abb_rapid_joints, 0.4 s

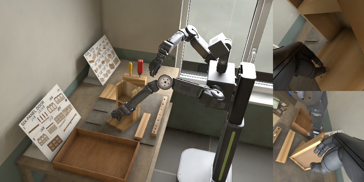R joints 126 27 -103 103 109 -43 6, 479 52 1141, 18 7 -98, 35 93 13, 22, tips 12 22 105, 20 57 105, 5 56 105, -9 33 55, -18 32 50. L joints 107 -2 147 65 -88 -51 -104, 665 274 877, 5 -2 -100, -82 58 -5, 0, tips 14 -32 105, 14 -48 106, 5 -38 54, -8 -36 48, -18 -34 44. Torso joints 681. Base. Camera 176 1598 2134, 21 -78 -58, -96 -27 2
T_ROB_R: MoveAbsJ [126.0,26.8,-103.2,103.1,109.4,-43.5,5.7], vmax, fine, tool0;
T_ROB_R: g_MoveTo 21.9;
T_ROB_R: Set_thumb [12.3,21.9,104.7];
T_ROB_R: Set_index [19.5,56.7,105.3];
T_ROB_R: Set_middle [5.1,56.2,104.9];
T_ROB_R: Set_ring [-8.5,33.4,55.1];
T_ROB_R: Set_little [-18.1,32.4,49.7];
T_ROB_L: MoveAbsJ [107.0,-2.3,147.2,64.9,-87.5,-51.0,-104.5], vmax, fine, tool0;
T_ROB_L: g_MoveTo 0.0;
T_ROB_L: Set_thumb [14.4,-31.7,104.6];
T_ROB_L: Set_index [13.8,-47.6,105.8];
T_ROB_L: Set_middle [5.1,-37.9,54.5];
T_ROB_L: Set_ring [-8.3,-35.5,48.3];
T_ROB_L: Set_little [-17.9,-34.1,44.2];
Set_torso [680.8];
Set_base [0.0,0.0,0.0];

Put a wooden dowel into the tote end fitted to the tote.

T_ROB_R: g_MoveTo 21.8;
T_ROB_R: Set_thumb [12.4,22.6,104.2];
T_ROB_R: Set_index [19.7,57.3,104.6];
T_ROB_R: Set_middle [5.0,56.4,104.5];
T_ROB_R: Set_ring [-8.6,33.5,55.3];
T_ROB_R: Set_little [-17.9,32.4,49.8];
T_ROB_L: MoveAbsJ [106.7,-2.3,147.2,64.6,-87.4,-50.8,-104.5], vmax, fine, tool0;
T_ROB_L: Set_thumb [15.5,-40.1,102.0];
T_ROB_L: Set_index [15.3,-38.9,102.7];
T_ROB_L: Set_middle [5.1,-37.9,54.3];
T_ROB_L: Set_ring [-8.6,-35.0,47.9];
T_ROB_L: Set_little [-17.6,-34.1,44.2];
